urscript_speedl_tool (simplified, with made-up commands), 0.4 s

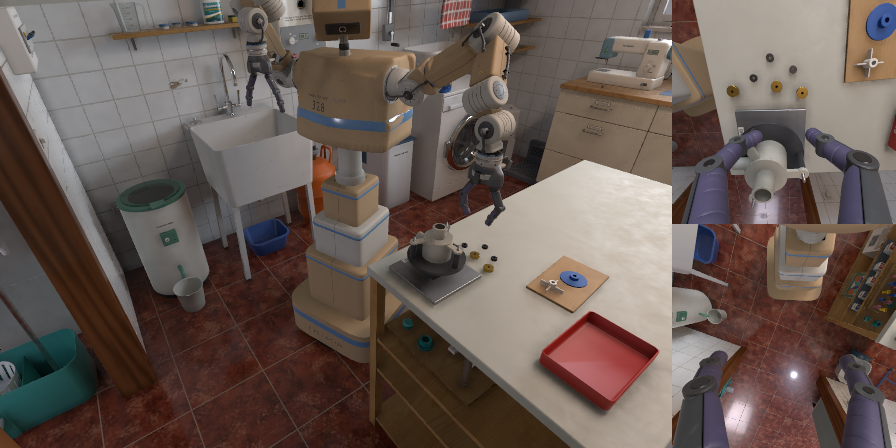R -240 317 1193, 0 100 0, 80 0 -60, 126, tips 0 -74 146, 0 74 147. L 347 529 825, 0 100 -1, 56 -1 -83, 49, tips 0 33 146, 0 -33 147. Base. Camera 702, -3 55 84, 100 5 0

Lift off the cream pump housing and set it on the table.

right: speedl(in_tool([-0.001, 0.000, 0.000, 0.00, 0.00, 0.00]), a=5)
right: rq_move(0)
right: set_thumb([0.000, 0.000, 0.000])
right: set_index([0.000, 0.000, 0.000])
left: speedl(in_tool([-0.209, -0.074, -0.030, 0.00, 0.01, 0.04]), a=5)
left: rq_move(154)
left: set_thumb([0.000, 0.000, 0.000])
left: set_index([0.000, 0.000, 0.000])
set_base([0.000, 0.000, 0.000])
